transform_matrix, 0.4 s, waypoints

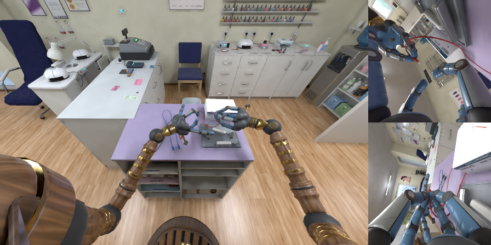R 716 -84 168, 34 93 -15, -51 5 -86, 4, tips 0 -10 178, 10 0 179, 1 13 179, -14 -1 180. L 702 29 142, 69 -72 -4, -2 3 -100, 24, tips 0 22 162, 146 0 158, 0 -22 163, -146 0 158. Base. Camera 113 14 701, 68 12 -72, 17 -98 0
right matrix: 0.791 -0.510 0.338 0.716 -0.365 0.049 0.930 -0.084 -0.491 -0.859 -0.147 0.168; gripper: 0.004; thumb: 0.000 -0.010 0.178; index: 0.010 0.000 0.179; middle: 0.001 0.013 0.179; ring: -0.014 -0.001 0.180
left matrix: -0.720 -0.023 0.694 0.702 -0.694 0.028 -0.719 0.029 -0.003 -0.999 -0.036 0.142; gripper: 0.024; thumb: 0.000 0.022 0.162; index: 0.146 0.000 0.158; middle: 0.000 -0.022 0.163; ring: -0.146 0.000 0.158
base: 0.000 0.000 0.000

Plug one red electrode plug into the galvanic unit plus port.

right matrix: 0.802 -0.415 0.431 0.716 -0.490 -0.044 0.870 -0.112 -0.342 -0.909 -0.239 0.169; gripper: 0.000; thumb: 0.000 -0.004 0.174; index: -0.003 0.000 0.172; middle: 0.000 0.002 0.173; ring: -0.001 0.000 0.172
left matrix: -0.759 -0.088 0.645 0.722 -0.651 0.109 -0.752 0.019 -0.005 -0.990 -0.140 0.165; gripper: 0.019; thumb: 0.000 0.019 0.161; index: 0.145 0.000 0.158; middle: 0.000 -0.018 0.161; ring: -0.145 0.000 0.158
